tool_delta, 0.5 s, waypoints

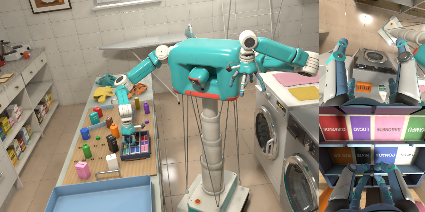R -289 952 1350, -6 100 -3, -66 -6 -74, 16, tips 0 -15 122, 15 0 122, 0 15 123, -15 0 123. L 324 574 1155, 0 100 0, -86 0 52, 126, tips 0 73 123, 73 0 123, 0 -73 123, -73 0 123. Base. Camera 996, -6 47 88, 99 12 0

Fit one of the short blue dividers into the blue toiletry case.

R499502481500500500503t500497501i502500501m500502500r498500500 L500500500 B500500500
